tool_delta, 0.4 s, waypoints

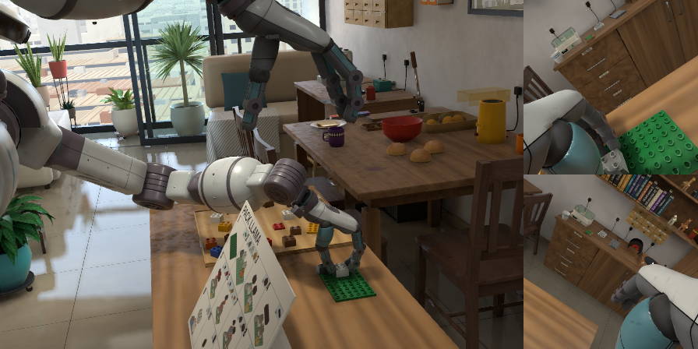R 39 174 827, 0 100 0, 98 0 21, 119, tips 21 -14 152, 30 130 154, 6 130 155. L 142 648 1292, 1 100 1, -98 1 -20, 26, tips 22 -35 153, 33 -80 155, 9 -81 154. Base. Camera 684, -2 30 95, 100 7 0

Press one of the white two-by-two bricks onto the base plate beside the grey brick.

R500500500t500500500 L499501511500500500485t503474491i498514496m499513495 B500500500
